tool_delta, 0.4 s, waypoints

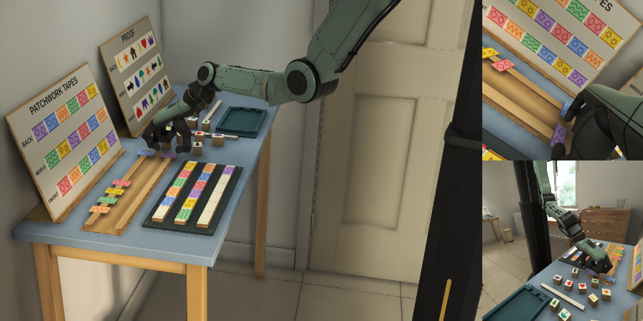R -188 742 1590, -1 100 0, -98 -1 21, 26, tips 22 25 129, 22 88 130, 8 52 90, -13 48 79. Base. Camera 1565, 1 43 90, 100 -3 0

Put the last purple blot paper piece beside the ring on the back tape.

R497501501500499497500t499500501i500500500m500500500r500500500 B500500500
